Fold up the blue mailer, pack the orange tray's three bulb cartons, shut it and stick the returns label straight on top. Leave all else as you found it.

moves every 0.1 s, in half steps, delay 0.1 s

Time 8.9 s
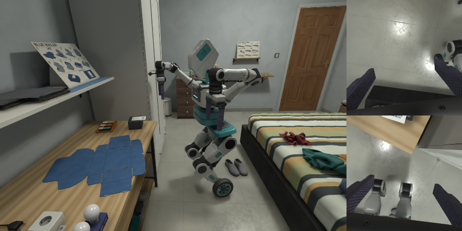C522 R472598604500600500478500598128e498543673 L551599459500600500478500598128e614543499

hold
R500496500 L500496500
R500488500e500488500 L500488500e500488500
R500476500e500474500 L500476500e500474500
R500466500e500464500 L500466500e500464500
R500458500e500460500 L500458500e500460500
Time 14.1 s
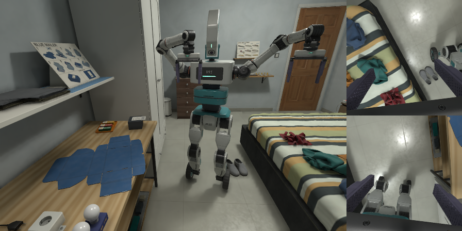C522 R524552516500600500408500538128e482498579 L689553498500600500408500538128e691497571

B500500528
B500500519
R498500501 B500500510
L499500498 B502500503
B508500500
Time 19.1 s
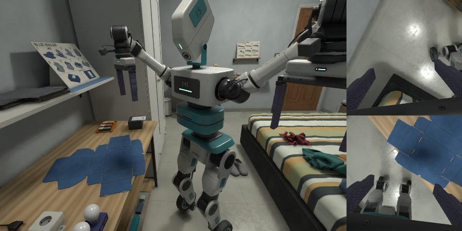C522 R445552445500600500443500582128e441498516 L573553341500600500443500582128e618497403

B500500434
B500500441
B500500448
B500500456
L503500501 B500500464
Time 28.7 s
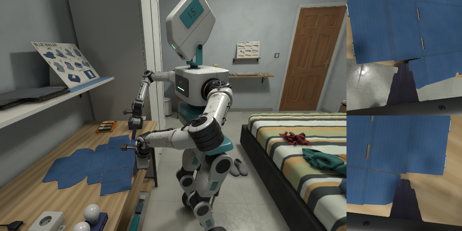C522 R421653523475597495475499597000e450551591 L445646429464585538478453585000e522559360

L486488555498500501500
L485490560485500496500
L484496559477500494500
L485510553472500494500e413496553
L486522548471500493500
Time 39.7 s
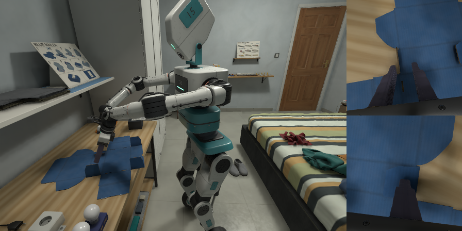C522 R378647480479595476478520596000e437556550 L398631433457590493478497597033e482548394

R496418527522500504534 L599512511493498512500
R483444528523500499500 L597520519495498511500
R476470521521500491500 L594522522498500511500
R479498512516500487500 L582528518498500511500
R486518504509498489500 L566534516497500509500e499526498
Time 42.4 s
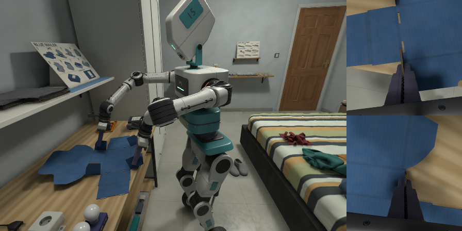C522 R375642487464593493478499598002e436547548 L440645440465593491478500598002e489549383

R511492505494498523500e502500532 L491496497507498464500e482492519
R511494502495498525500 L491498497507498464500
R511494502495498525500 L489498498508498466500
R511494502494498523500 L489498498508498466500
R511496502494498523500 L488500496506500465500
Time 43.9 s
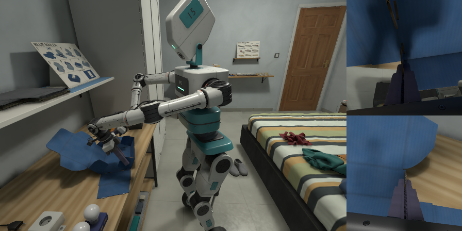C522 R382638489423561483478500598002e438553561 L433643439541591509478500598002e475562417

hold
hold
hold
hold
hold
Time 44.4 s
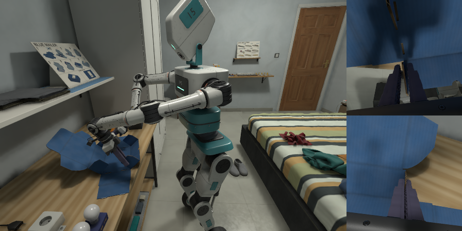C522 R382638489422560482477500597002e438553561 L433643439541591509478500598025e475562416

hold
hold
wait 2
L471498493496500515503
L443494487494500531505
L434492484493500536500
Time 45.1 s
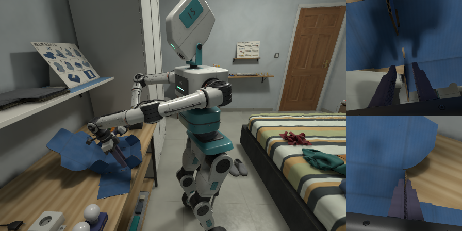C522 R382638489423561482477500597002e438553561 L428643438534594507478501598034e475561415

L434494484493500536506e503468469
L434492484493500536500
L434490484493498536500
L434490484493498536500
L435490486492500534505
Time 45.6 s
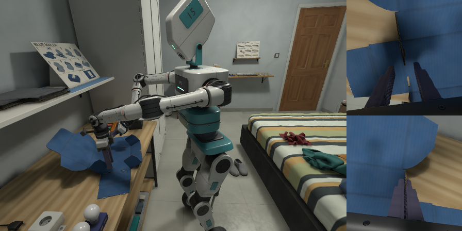C522 R382638489423561482477500597002e438553561 L410641434500600500477500597041e477553407

L434488484492500534500
L438490486492500534500
L463494491496500522500
hold
hold
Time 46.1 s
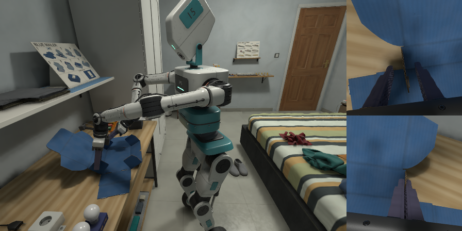C522 R382638489423561482477500597002e438553561 L396638430475597494477500597046e478551403

L501500502500500500460
L500500500500500500460
L500500500500500500460
hold
L500500500500500500477
L500500500
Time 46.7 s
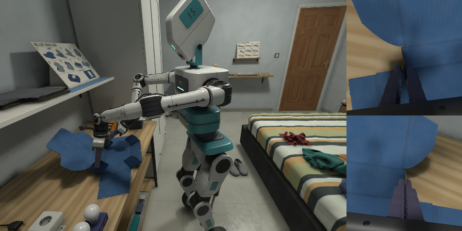C522 R382638489423561482477500597002e438553561 L396638430474597494477500597003e478551403

hold
hold
hold
hold
R499500498501500502532
hold
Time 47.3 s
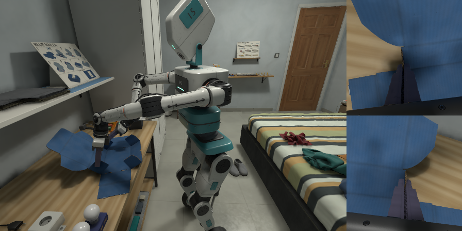C522 R382638489423561482477500597002e438553561 L396638431474597494477500597002e478551403

L498500501500500500500
R498500501
hold
L500502500
R525498505500500500506e505514518
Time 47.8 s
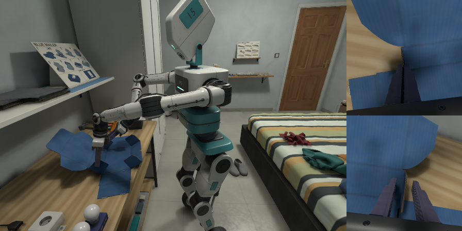C522 R382638489422560482477499597034e438553561 L396638431475597494477500597002e478551403

R566494516e510522537
R593492524498500501506e511518534
R600494524e507512522
R602506523e505518511
R599518523e506534501
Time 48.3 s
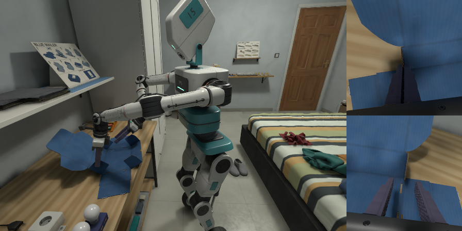C522 R403637494422560482477500597046e440557568 L396638431475597494477500597002e478551403

R598528524e511554502
R597534522e518570505
R573528519
R534514508
hold
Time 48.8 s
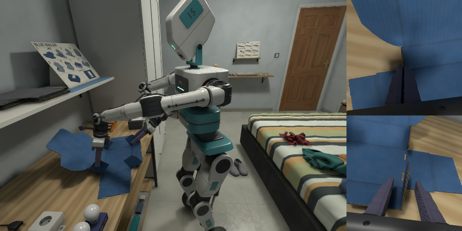C522 R426644499422560482477500597046e443571569 L396638431475597494477500597002e478551403

hold
R497500499499500498460
R497500499499500498460
R500500500500500500460
R500500500500500500468
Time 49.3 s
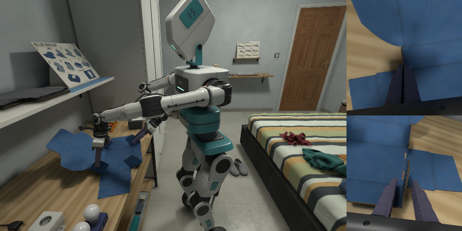C522 R426644499422560482477500597021e443571569 L396638431475597494477500597002e478551403

hold
hold
R500500500
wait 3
R494500499506500487500
R489498498508500473500
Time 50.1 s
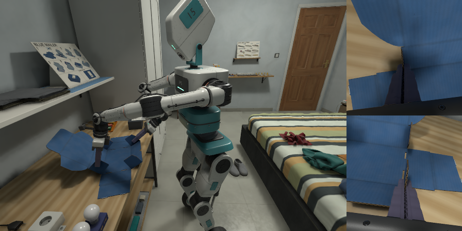C522 R426644499422560482477500597002e443571569 L396638431475597494477500597002e478551403

R487498499508502466500
R487498499509502467500e492450510 L500500500499500503500
R487500499508500468500e494454506 L504500499496500512500e507480481
R487502499508500468500e497464507 L509500499494500523500
R489502498509502467500e494466499 L513500501493500526500
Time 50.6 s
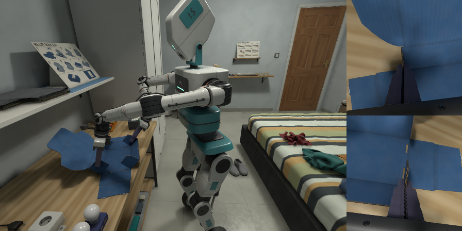C522 R423643498444582487477500597002e442558574 L397638431471595493477500597002e478549402

R490502499509502467500e494472492 L513502501493502526500
R490504499509502467500e494480487 L513502501493502526500
R490504499509502467500e492482481 L514504500495500525500
R490506499509500467500 L513504501494500523500
R490506499509500467500 L513506501492500524500
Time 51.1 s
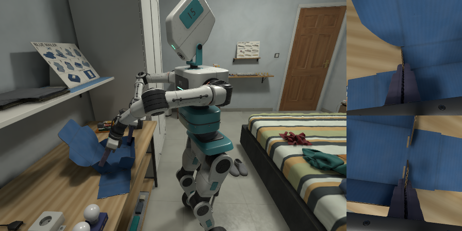C522 R420643498473596493477500597002e440551572 L401638432447584488477500597002e482544394

R490508499509502467500 L513506501493500526500
R490508499508502468500 L513506501493500526500
R492508498508500468500 L511508502493500526500
R492510498509500467500 L511508502493500526500
R492510498509500467500 L510510501493500526500e512556489
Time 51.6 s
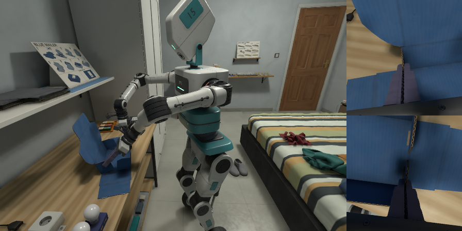C522 R417645497504600501478500597002e438552563 L405639433428567483477500597002e484551391

R492510498507500471500 L510510501493500526500
R494508499505500482500 L510510501493500526500
L508510504494500523500e509550503
L504510507497500514500e512544499
L503514505e511532498
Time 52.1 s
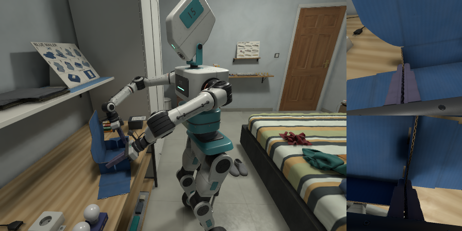C522 R415645496524597506477500597003e437556553 L407641433414546480477500597002e487565390

L503514505e507526503
hold
hold
hold
R501508502501502497522
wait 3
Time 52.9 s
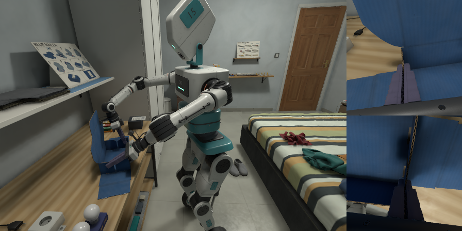C522 R415645496524597506477500597002e437557553 L408641433414546479477500597002e488567389

hold
hold
R497478499
R494438499e496466505
R484420506499500503497e497452514
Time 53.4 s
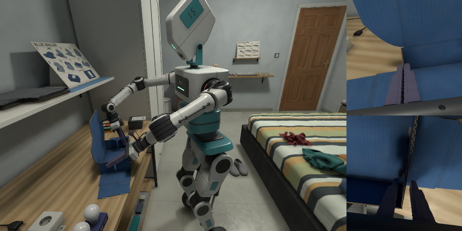C522 R415644496525597506478500597024e437556553 L408641433413546480477500597002e488567389

R473434518498500511500
R465462526494500521500 L504516502498500504500
R456486534493500529496
R452500539492500532491
R448506542492500532500
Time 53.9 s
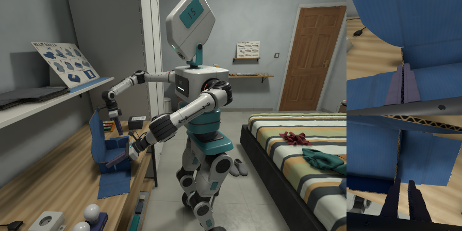C522 R407630502510599502478500597017e438547563 L408641433413546480477500597002e488567389

R447506543493500533497
R448506542493500533500e523496559
R448506542493500533500e524494554
R447506543492500534500
R451508545493500529492
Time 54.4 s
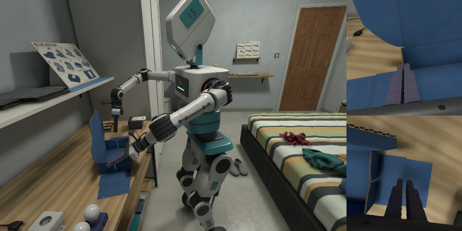C522 R394631514478598495478500597009e444545580 L408641433413546480477500597002e488567389

R458516549494500521500 L504514502
R466534557498500508500
R472552567502500492500
R481562565505500482500
R486562555505500482500e494516487
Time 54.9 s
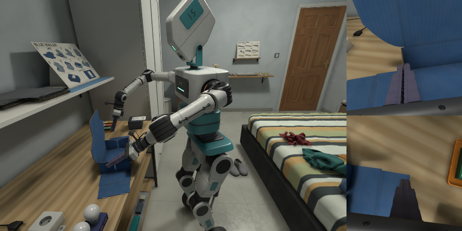C522 R383639529466594492477500597000e449550590 L408641433413546480477500597002e488568389

R490560536502500489500e493516486
R496556515
R499542503502500499500
R499516498
hold
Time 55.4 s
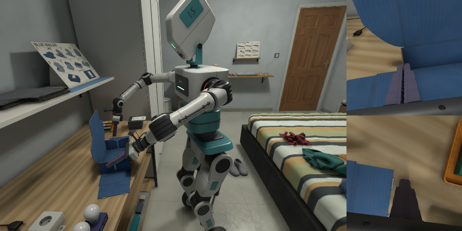C522 R381653537475597494477500597000e448555586 L407641433413546480477500597002e488567389

hold
R499504491
R501504483
R503504476
R505504475
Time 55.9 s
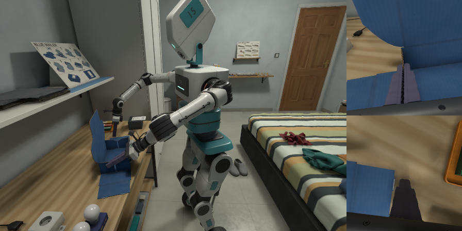C522 R381653536475597495478499597000e447555586 L408641433413545480477500597002e488567389

R504496481494500499500
R501488487488500496500
R502482492478500496500
R503480491468500492500
R504480488464500490500
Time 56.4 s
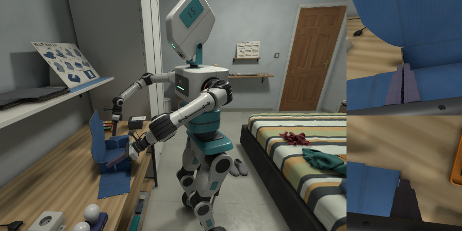C522 R382651534477596484478511597000e449555588 L408641433413546480477500597002e488567389

R503480483463500491500
R506482479463500491500
R507484474463498491500
R508492466463498491500
R510496457465500494500
